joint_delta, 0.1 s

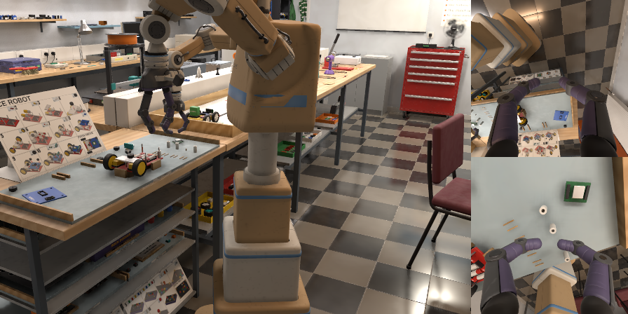R joints 94 63 -117 107 -66 -5 -79, 323 -415 80, 0 0 -100, -85 -53 0, 23, tips 0 -20 130, 0 19 131. L joints 139 46 -121 127 -75 29 37, 308 307 302, 0 -1 -100, 63 78 0, 31, tips 0 24 146, 0 -23 147. Torso joints 610. Base. Camera 182 1412 588, -6 -95 -32, -100 6 2

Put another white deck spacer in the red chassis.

R491507497494508492504501t500500500i500500500 L500500500500500500500501t500500500i500500500 B500500500
